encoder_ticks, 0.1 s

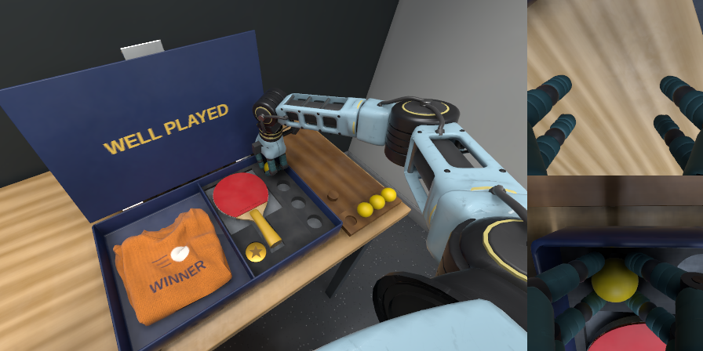R joints 73 49 -88 74 -103 74 26, 559 -334 840, 7 -6 -100, -100 -1 -7, 15, tips 18 -16 130, 19 15 130, -19 16 130, -19 -16 130. L joints 84 75 -80 123 91 -94 18, 396 286 991, 0 0 -100, -87 50 0, 69, tips 19 43 131, 19 -42 131, -19 -43 131, -19 43 131. Torso joints 705. Base. Head -32 49. Camera 120 -41 1403, 56 -35 -75, -52 -85 0
2879,2604,1047,2886,879,2891,2347,15,18,-16,130,19,15,130,-19,16,130,-19,-16,130,3005,2899,1138,3445,3085,975,2254,69,19,43,131,19,-42,131,-19,-43,131,-19,43,131,705,0,0,2048,1689,2603

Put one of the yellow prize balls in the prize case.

2879,2604,1047,2886,879,2891,2348,13,19,-14,130,19,14,130,-19,15,130,-19,-14,130,3005,2898,1138,3445,3085,975,2254,69,19,43,131,19,-43,131,-19,-43,131,-19,43,131,705,0,0,2048,1691,2602
